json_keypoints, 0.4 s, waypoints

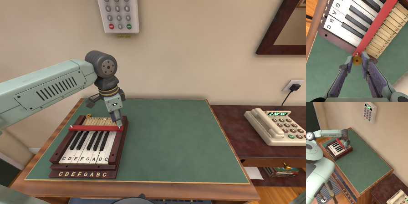R 606 -32 135, 0 -1 -100, 99 12 0, 24. Base. Camera 234 -34 517, 71 -31 -64, -40 -92 0
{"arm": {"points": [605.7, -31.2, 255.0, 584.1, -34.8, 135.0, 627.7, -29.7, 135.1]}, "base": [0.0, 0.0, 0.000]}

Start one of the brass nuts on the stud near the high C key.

{"arm": {"points": [606.0, -30.0, 249.3, 595.7, -31.6, 129.3, 615.9, -28.8, 129.3]}, "base": [0.0, 0.1, 0.000]}
